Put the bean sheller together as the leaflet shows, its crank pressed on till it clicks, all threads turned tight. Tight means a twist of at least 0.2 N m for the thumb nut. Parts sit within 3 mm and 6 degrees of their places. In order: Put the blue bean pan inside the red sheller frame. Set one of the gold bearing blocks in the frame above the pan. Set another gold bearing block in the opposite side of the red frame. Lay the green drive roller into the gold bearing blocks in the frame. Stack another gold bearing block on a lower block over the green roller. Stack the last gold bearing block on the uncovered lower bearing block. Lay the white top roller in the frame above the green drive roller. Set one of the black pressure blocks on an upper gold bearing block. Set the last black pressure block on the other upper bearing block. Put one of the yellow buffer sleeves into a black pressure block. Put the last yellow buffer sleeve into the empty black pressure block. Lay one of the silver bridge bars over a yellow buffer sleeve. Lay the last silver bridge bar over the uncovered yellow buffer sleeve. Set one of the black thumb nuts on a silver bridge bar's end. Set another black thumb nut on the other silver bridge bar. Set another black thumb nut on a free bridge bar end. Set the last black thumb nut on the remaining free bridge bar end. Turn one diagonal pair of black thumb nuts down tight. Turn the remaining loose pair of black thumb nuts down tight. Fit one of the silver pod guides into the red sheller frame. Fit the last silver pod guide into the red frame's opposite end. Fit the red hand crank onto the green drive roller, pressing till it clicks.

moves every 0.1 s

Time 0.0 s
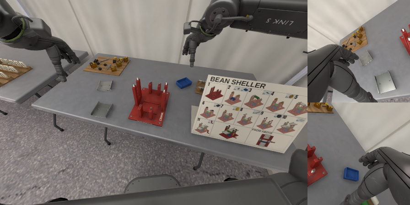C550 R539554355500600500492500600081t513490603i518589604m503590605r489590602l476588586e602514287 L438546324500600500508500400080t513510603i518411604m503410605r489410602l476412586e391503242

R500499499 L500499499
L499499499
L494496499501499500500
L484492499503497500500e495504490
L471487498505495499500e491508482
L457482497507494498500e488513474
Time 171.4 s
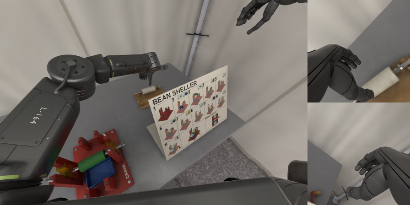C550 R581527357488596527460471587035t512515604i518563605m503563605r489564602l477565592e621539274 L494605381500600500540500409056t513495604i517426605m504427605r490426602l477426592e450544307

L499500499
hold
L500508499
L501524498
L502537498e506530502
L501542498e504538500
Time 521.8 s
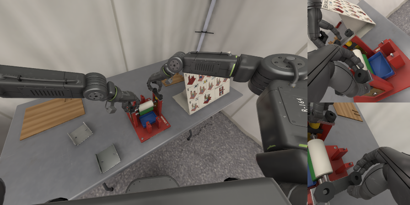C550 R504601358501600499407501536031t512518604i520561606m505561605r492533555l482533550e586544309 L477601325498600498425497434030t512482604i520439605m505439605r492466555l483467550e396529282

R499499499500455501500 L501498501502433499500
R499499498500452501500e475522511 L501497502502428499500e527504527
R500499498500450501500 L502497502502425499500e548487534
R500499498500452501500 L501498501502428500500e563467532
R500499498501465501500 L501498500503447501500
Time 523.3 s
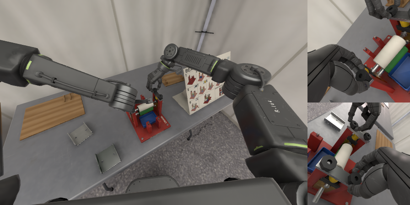C550 R504600358500600500408500461022t512520605i520554606m505555606r492533555l482533550e573553314 L477600325500600500528500404022t512478604i520444605m505443606r492466555l483467550e417521293

Rt501502500i500497499m500499500 Lt501500500i500500501m500501500
Rt502518495i498491497m500494497r500500499 Lt501485496i499506498m500508497r500500499l500500499
Rt503532488i497484494m500488493r500500498l501500498 Lt503471489i498513495m499515494r500500497l500500498
Rm500487493
R500499499500503500500i498483494m499486494r500500497 L500499499500503500500t503472488i498513495m499516493l501500498
R500499499500520500500t503529488i498483493l501500498 L499499500500520500500t503472488r500500498l501500498e488495491
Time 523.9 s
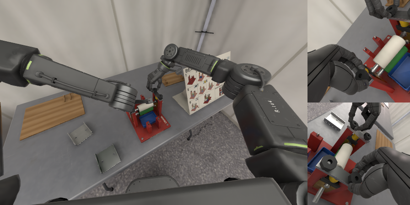C550 R504601358500600500408500462018t513522604i520553606m506553605r492533553l482533548e573553314 L477601325500600500528499404017t513476604i520446605m505445605r492466553l483467548e417521293

R500499499500537500500t503530487i497483493m499485493r500500498 L499499500500537500500t503471487i498514495r500500498
R500499499500536500500t503532486i496483493r500500498l501500498 L500499499501536500500t503470487m500516493r499500498l500500498
Rt506535483i496481492m499482491r500500498l500500498 L500499499501524500500t501466483i497515494m500517492r499500498l500500498
Rt510538480i496481491m498479489r500500498 Lt499465482i497517493r500500498
Ri494483492r500501498l500500498 Lt498464480i497519492m499518491r500499498l500499498
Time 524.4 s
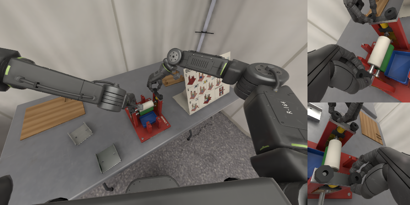C550 R505601358500600500400500496014t509523604i526548604m503551604r492533550l482533545e582551311 L477601326500600500493500400016t519475604i519446605m505447605r492466550l483467545e410521289

Rt510538480m501484491l500501499 Lt497464480m499517491r500499498
Rt510535483m500485492r500501498l500501499 Li497518493
R500499498500506500500t510531486i493484493m500486493l500501499 L500499500500506500500t496464481r500499499l500499499
R499499499500518500500t511534484i493482492m500484492r500501499l500501499 L500499500500517500500e490499492
R500499499500522500500t512537480i493480490m500482490 L500499500500522500500
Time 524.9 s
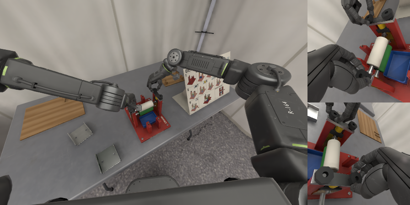C550 R504601358500600500400500502015t508524604i521551605m503552605r492534548l482534543e583551311 L477601325500600499486499401015t518475604i519446605m502448605r492465548l482466543e408521288

R500499500500518501500 Lt495464480r500499499l500499500
Rr499501499l500501500 Lt493465481i498520492
Rt515537480
Lt490465480
Rt516537480i491480490m497480490r500501500 L500499499501501500500
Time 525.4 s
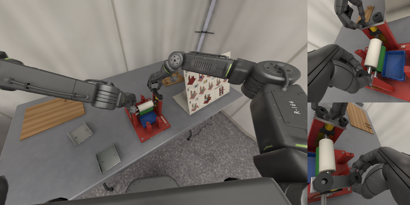C550 R504601358499600500402499518014t507525603i525549605m508554605r491536547l482535543e585549310 L477601325500600499472500404014t520474604i516446605m502449604r492464547l482465543e406521286

hold
hold
Rt518537479 L500499500t489465480i501521491m502516491
hold
hold
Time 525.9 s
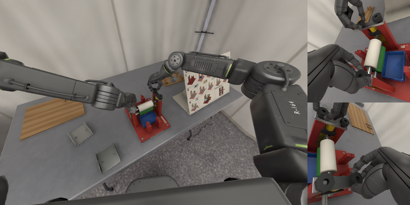C550 R504601358499600499401499517013t507525603i522549605m500552605r491536547l482535543e585549310 L477601326500600500472500404013t519474604i517445605m499449604r492464547l482465543e405521286

Rt511521493i496489495m503490495 Lm505518490
Rt499500500i500499500m500499500
Rt500499500i500501500m500501500
Rt500499500i500502500m499501500 Li500520492m503517490
Rt501499500i500502500m499502500
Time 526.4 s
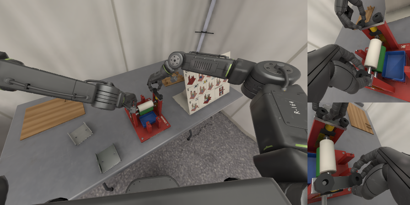C550 R504601358499600499402499517019t505522603i523552605m500554605r491536547l482535543e585549310 L477601326500600500472500404013t519474604i521447605m502448605r492464547l482465543e406521286

Rt501498500i500502500m499502500
Rt504493500i500510499m501509500r500498502l500498502 Li496512495m503519489
Rt505493500i498512499m503508500r500499503l500499502 Li495509497
Rt505496501i497511500r500498506l501498505
Ri497504501m503502501r500500504l501499503 Li496511495m502519489
